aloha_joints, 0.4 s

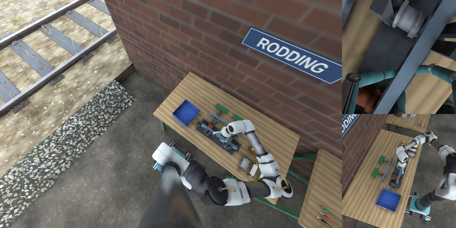R joints 66 55 -79 109 -106 86 53, 435 -197 87, 0 0 -100, -100 0 0, 41, tips 0 -11 201, 27 22 200, -27 22 200. Torso joints 470. Base. Camera 22 25 1119, 29 22 -93, 61 -79 -1
[1.146, 0.954, -1.373, 1.899, -1.856, 1.505, 0.931, 0.23, 0.000, -0.011, 0.201, 0.027, 0.022, 0.200, -0.027, 0.022, 0.200, 0.470, 0.000, 0.000, 0.000]

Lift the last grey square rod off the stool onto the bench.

[1.176, 0.961, -1.354, 1.919, -1.825, 1.543, 0.938, 0.15, 0.000, 0.006, 0.196, 0.026, 0.012, 0.199, -0.026, 0.012, 0.199, 0.470, 0.000, 0.000, 0.000]
